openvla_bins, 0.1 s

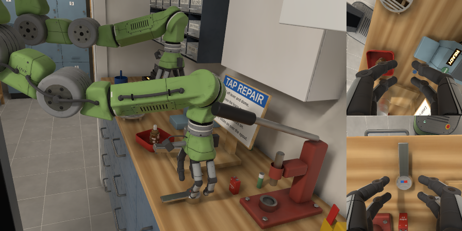R 53 175 688, -6 92 39, -35 -39 85, 54, tips 18 -35 146, 18 35 147, -18 35 147, -18 -35 147. L -12 -90 999, -6 92 39, 74 -22 64, 27, tips 18 21 147, 18 -21 147, -18 -22 147, -18 22 147. Base. Camera 477, 6 -92 -39

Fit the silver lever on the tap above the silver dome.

128 132 130 128 128 128 104 128 131 128 128 125 128 128 126 128 128 131 128 128 128 128 128 128 128 55 128 128 128 128 128 128 128 128 128 128 128 128 128 128 128
